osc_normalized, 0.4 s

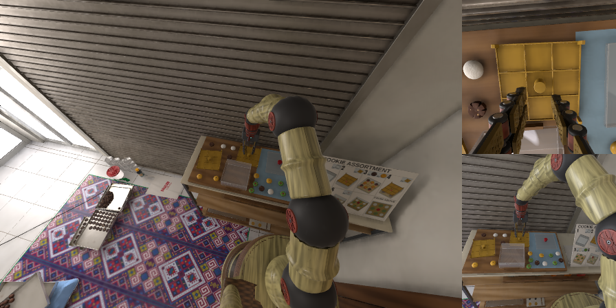R 649 173 96, -2 0 -100, -12 -99 1, 34. Base. Camera 38 182 945, 56 9 -83, 15 -99 -1

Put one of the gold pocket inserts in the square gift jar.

[0.038, -0.017, -0.104, 0.012, -0.008, -0.010, 0.48, 0.000, 0.000, 0.000]
